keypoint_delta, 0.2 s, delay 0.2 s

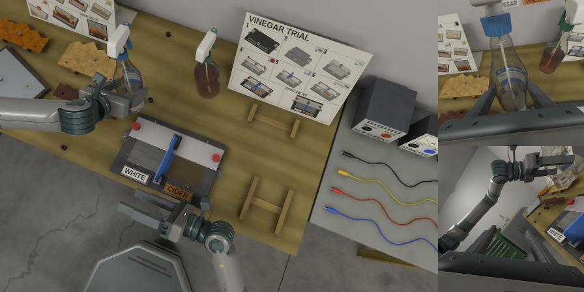R -237 791 74, -93 -1 38, 19 86 47, 84. L -273 811 424, 22 70 67, 95 1 -33, 81. Base. Camera 974, 0 96 28, 100 0 0

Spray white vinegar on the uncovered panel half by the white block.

R493500502501500502501501500 L433472413479539453489537453 B500500500
